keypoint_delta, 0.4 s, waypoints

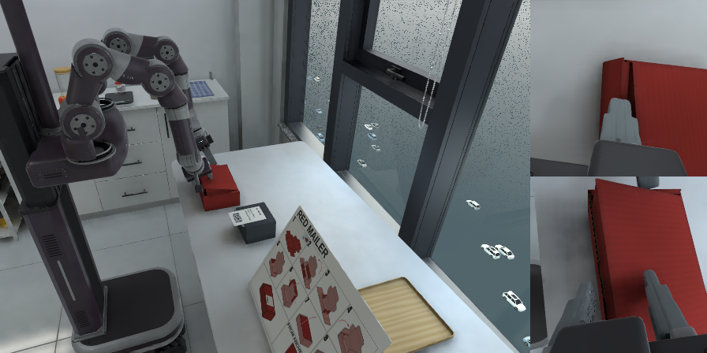R -235 736 1161, 5 79 61, 91 -29 29, 52. L -216 757 1323, 46 85 -25, 17 -36 -92, 0. Base. Camera 838, 0 53 85, 100 -1 0

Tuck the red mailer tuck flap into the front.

R490529497485504495511498504 L500506499499502502499501502
